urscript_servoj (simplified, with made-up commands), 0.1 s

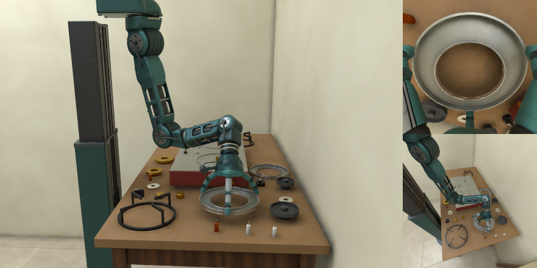R joints 32 8 102 -36 -91 -121, 358 -254 38, 0 0 -100, 15 99 0, 148, tips 0 -103 140, 89 52 140, -90 52 140. Torso joints 760. Base. Camera 229 -1298 527, 4 97 -24, 100 -4 -1
servoj([0.5672, 0.1425, 1.7825, -0.6300, -1.5904, -2.1054])
rq_move(0)
set_thumb([0.000, -0.103, 0.140])
set_index([0.089, 0.052, 0.140])
set_middle([-0.090, 0.052, 0.140])
set_torso([0.760])
set_base([0.000, 0.000, 0.0000])

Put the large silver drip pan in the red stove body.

servoj([0.4985, 0.1164, 1.9617, -0.6269, -1.7002, -2.2161])
set_thumb([0.000, -0.087, 0.147])
set_index([0.068, 0.039, 0.151])
set_middle([-0.069, 0.040, 0.151])
set_base([0.000, 0.000, -0.0003])
